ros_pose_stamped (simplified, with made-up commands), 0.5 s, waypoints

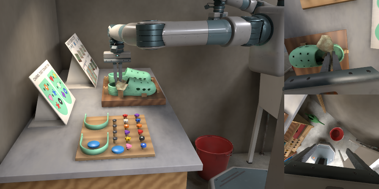R 507 -125 248, 0 0 -100, 0 -100 0, 128. L 527 588 84, 0 -1 -100, 52 86 -1, 8. Base. Camera -582 1276 501, 75 -57 -34, -60 -80 0
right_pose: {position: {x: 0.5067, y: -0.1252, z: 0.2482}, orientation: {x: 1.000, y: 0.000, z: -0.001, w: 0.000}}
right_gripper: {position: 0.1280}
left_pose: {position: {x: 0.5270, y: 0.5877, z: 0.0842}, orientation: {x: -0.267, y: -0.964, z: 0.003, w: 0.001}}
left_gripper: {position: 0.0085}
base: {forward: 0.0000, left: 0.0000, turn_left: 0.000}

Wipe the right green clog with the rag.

right_pose: {position: {x: 0.5069, y: -0.1240, z: 0.2483}, orientation: {x: 1.000, y: 0.000, z: -0.001, w: 0.000}}
left_pose: {position: {x: 0.5317, y: 0.5948, z: 0.0820}, orientation: {x: -0.266, y: -0.964, z: -0.001, w: 0.001}}
left_gripper: {position: 0.0044}
